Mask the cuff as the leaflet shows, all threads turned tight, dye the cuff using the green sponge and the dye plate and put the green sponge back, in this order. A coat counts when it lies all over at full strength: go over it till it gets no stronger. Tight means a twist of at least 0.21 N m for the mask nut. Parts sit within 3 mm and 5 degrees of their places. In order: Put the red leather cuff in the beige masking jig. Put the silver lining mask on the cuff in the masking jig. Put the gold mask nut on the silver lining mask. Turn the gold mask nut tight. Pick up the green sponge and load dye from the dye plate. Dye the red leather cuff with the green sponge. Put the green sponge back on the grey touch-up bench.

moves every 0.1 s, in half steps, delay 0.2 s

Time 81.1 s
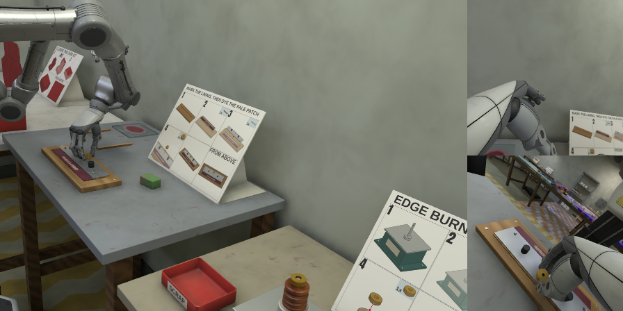C520 R393627580501600499428500430020t516532634i525569636m507568635r489544568e412522535 L397551640572555459438526426104t509510633i525388635m507387635r489387631e302608642

R496498499504608501500t501515496r500501497e530502404
R498498499504608501500t501516496r500501497
R499498497502608501500t501516496r500501497
R498500499502608501500t501516495
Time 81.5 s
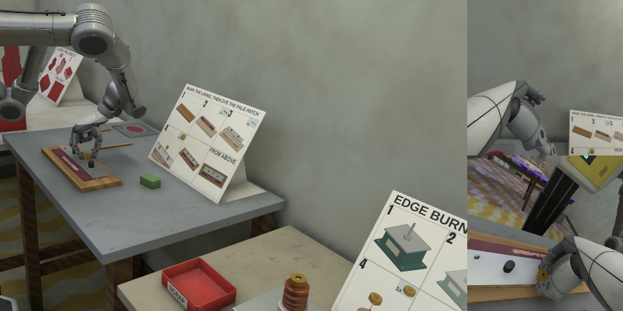C520 R393627580501600499400501500019t515532634i526568636m507567635r489544564e418522516 L397551640572556459438526426104t509510633i525388635m507387635r489387631e302608642

R496500499504608501500t501516495r500501498
R496500499504608500500t501515495i498492497
R498500499503608499500t501516496m499495498r500502499
R498498499503608499500t501516496
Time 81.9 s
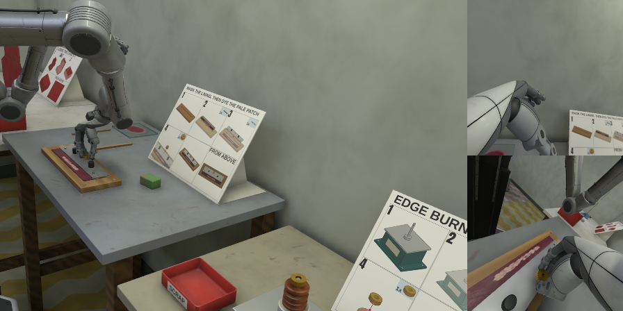C520 R393627580500600499421501562019t515532634i526567636m507567635r489545561e420521503 L397551640572555459438526426104t509510633i525388635m507387635r489387631e302608642

R498498499503608499500t501515496i499493498
R497498501503608499500t501516495m500495498
R497498501501608498500t501516495e504532512
R497500501499608497500t501516495
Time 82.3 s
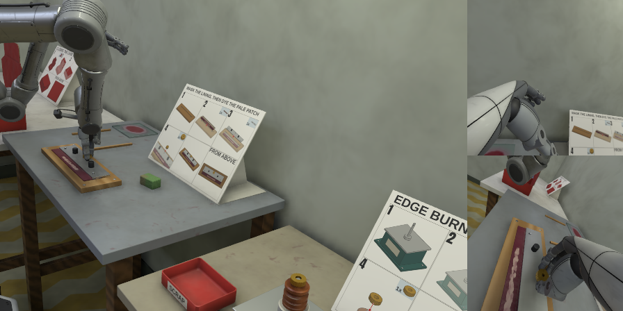C520 R393627580499600500496500600019t515532634i526568635m506567635r489547560e420517496 L397551640572556459438526426104t509510633i525388635m507387635r489387631e302608642

R498500499499608497500t501517495e502546553
R498498499500608496500t501516496
R497498501500608496500t501516496e493544586
R497498501500608496500t501516496
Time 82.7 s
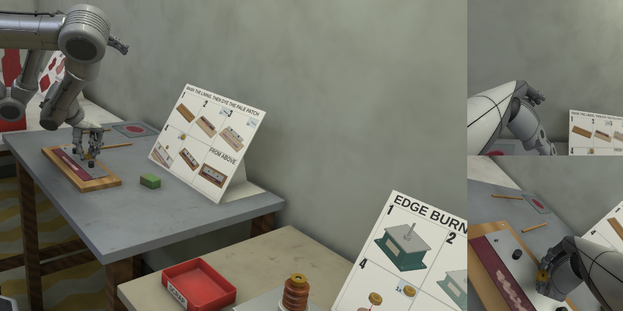C520 R393627580498600500567501574019t515531634i526567635m506567635r489547560e420527504 L397551640572556459438526426104t509510633i525388635m507387635r489387631e302608642

R498498499497608497500t501517495e483546586
R498498499497608497500t501518495e480540581
R496498499497588497500t501517495
R498498499497548497500t501517495
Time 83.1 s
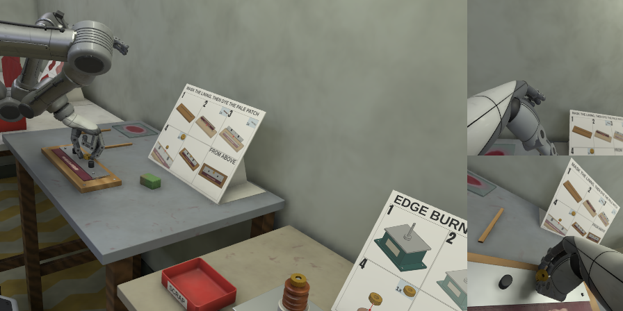C520 R393627580498600501600502507019t515531634i526567635m506566635r489547560e418535520 L397551640572556459438526426104t509510633i525388635m507387635r489387631e302608642

Rt501517495
Rt501516496
Rt501516496
R500498500501498498500t500509498i499496499m500498499
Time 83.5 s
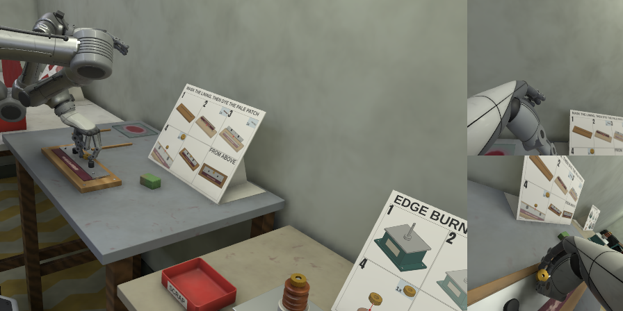C520 R393627580499600500597501476019t515531634i526567635m506567635r489547560e416538524 L397551640572555459438526426104t509510633i525388635m507387635r489387631e302608642

R501498498501494498500t500501500i500499500m500499500
R501496498500474500500t500499500i500501500m500501500
R500498500500436500500e510474465
R500498500500406500500i500501500m500502500 Le498498495
